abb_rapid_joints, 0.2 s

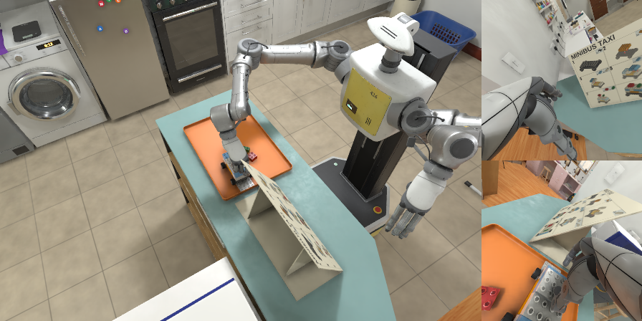R joints 90 46 -77 88 116 -56 -36, 679 -35 87, 3 -2 -100, 1 100 -2, 29, tips 15 20 123, 16 84 124, 7 47 80, -11 44 71. L joints 53 131 -32 139 97 -66 67, 424 461 290, 0 0 -100, -91 -42 0, 104, tips 9 10 133, 25 -112 135, 6 -113 135, -11 -113 131. Torso joints 606. Base. Camera 977 633 1089, -25 -55 -79, -88 47 -5
T_ROB_R: MoveAbsJ [89.5,45.7,-77.0,88.3,116.3,-56.5,-35.6], vmax, fine, tool0;
T_ROB_R: g_MoveTo 29.1;
T_ROB_R: Set_thumb [14.6,20.3,123.3];
T_ROB_R: Set_index [16.0,84.1,124.4];
T_ROB_R: Set_middle [6.7,47.1,80.3];
T_ROB_R: Set_ring [-10.8,43.7,70.8];
T_ROB_L: MoveAbsJ [52.6,131.2,-31.7,138.8,97.5,-66.4,67.0], vmax, fine, tool0;
T_ROB_L: g_MoveTo 103.7;
T_ROB_L: Set_thumb [8.8,9.9,133.1];
T_ROB_L: Set_index [24.9,-112.5,134.8];
T_ROB_L: Set_middle [6.5,-112.6,135.3];
T_ROB_L: Set_ring [-11.4,-113.2,131.3];
Set_torso [606.4];
Set_base [0.0,0.0,0.0];

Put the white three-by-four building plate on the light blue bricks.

T_ROB_R: MoveAbsJ [88.6,47.4,-77.5,89.1,117.3,-55.8,-37.3], vmax, fine, tool0;
T_ROB_R: g_MoveTo 29.2;
T_ROB_R: Set_thumb [14.3,20.1,123.9];
T_ROB_R: Set_index [16.0,84.1,124.3];
T_ROB_R: Set_middle [6.7,47.1,80.4];
T_ROB_R: Set_ring [-10.8,43.7,70.9];
T_ROB_L: MoveAbsJ [52.5,131.1,-31.8,139.0,97.2,-66.3,67.3], vmax, fine, tool0;
Set_torso [608.2];
Set_base [0.2,0.1,0.0];
